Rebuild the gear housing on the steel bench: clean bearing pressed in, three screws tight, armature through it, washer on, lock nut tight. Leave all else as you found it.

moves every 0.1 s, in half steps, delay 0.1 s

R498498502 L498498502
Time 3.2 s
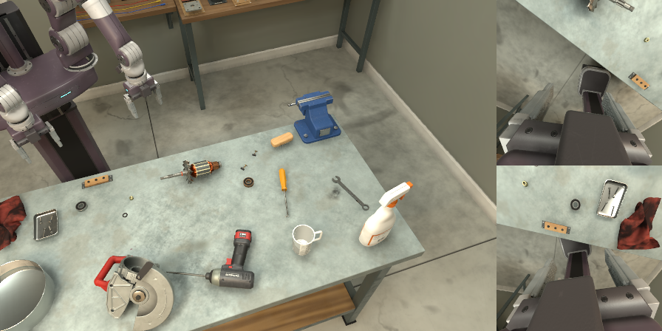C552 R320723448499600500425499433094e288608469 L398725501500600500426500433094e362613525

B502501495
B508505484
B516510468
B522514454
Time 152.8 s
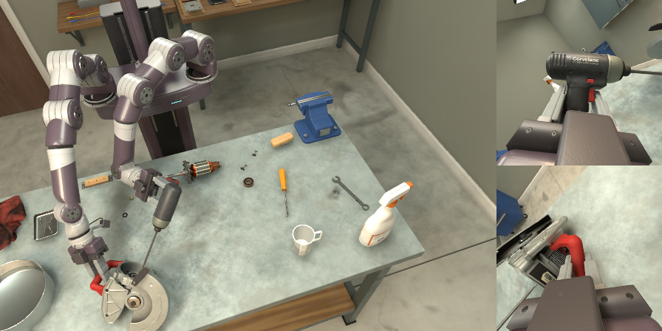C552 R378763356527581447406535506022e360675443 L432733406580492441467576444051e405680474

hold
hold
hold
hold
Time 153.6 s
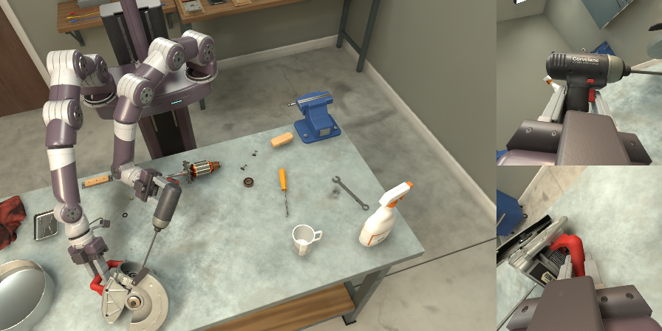C552 R378763356527581447406535506022e360675443 L432733406580492441467576444051e405680474

hold
hold
hold
hold
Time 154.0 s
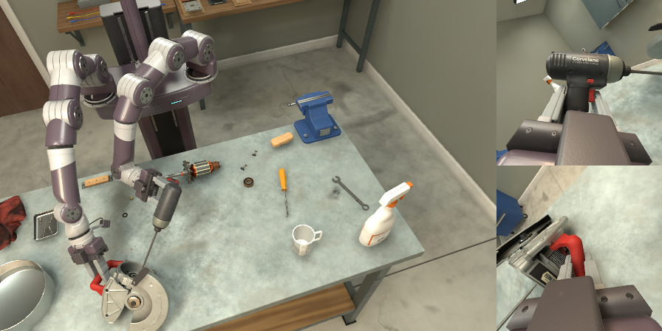C552 R378763356527581447406535506022e360675443 L432733406580492441467576444051e405680474

hold
hold
hold
hold
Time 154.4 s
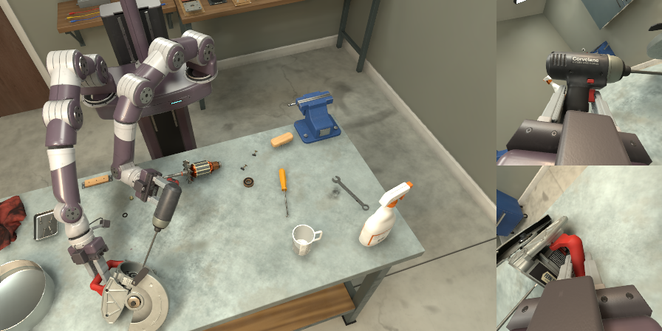C552 R378763356527581447406535506022e360675443 L432733406580492441467576444051e405680474

hold
hold
hold
hold
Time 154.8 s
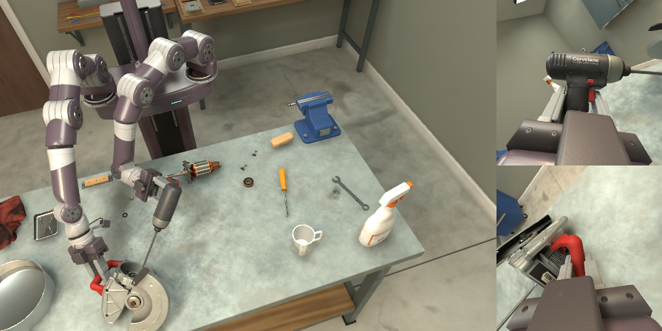C552 R378763356527581447406535506022e360675443 L432733406580492441467576444051e405680474

hold
hold
hold
hold
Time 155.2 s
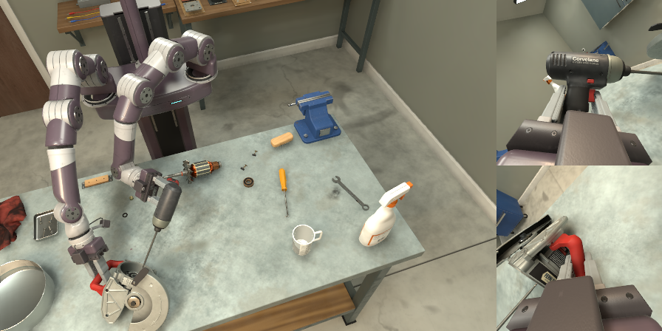C552 R378763356527581447406535506022e360675443 L432733406580492441467576444051e405680474

hold
hold
hold
L504486509
